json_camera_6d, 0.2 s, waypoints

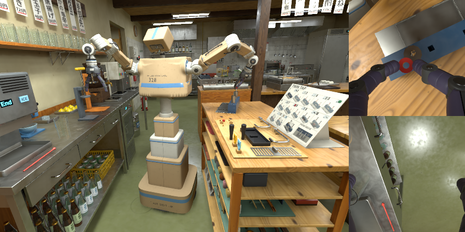R -493 -167 1117, 4 95 30, 96 5 -28, 126, tips 0 -74 146, 0 74 147. L 514 -243 1460, -31 73 61, 73 -22 64, 15, tips 0 15 146, 0 -17 147. Base. Camera 1296, -4 -95 -30
{"right": {"position": [-0.493, -0.167, 1.117], "rotation": [0.281, -0.301, 0.911, 0.959, 0.049, -0.280], "gripper": 0.126, "thumb": [0.000, -0.074, 0.146], "index": [0.000, 0.074, 0.147]}, "left": {"position": [0.514, -0.243, 1.460], "rotation": [-0.604, -0.647, 0.466, 0.733, -0.221, 0.643], "gripper": 0.015, "thumb": [0.000, 0.015, 0.146], "index": [0.000, -0.017, 0.147]}, "base": [0.000, 0.000, 0.000]}

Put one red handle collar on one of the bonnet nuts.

{"right": {"position": [-0.493, -0.167, 1.116], "rotation": [0.281, -0.301, 0.911, 0.959, 0.049, -0.279], "gripper": 0.126, "thumb": [0.000, -0.074, 0.146], "index": [0.000, 0.074, 0.147]}, "left": {"position": [0.520, -0.237, 1.472], "rotation": [-0.603, -0.647, 0.466, 0.737, -0.227, 0.637], "gripper": 0.001, "thumb": [0.000, 0.010, 0.144], "index": [0.000, -0.008, 0.144]}, "base": [0.000, 0.000, 0.000]}
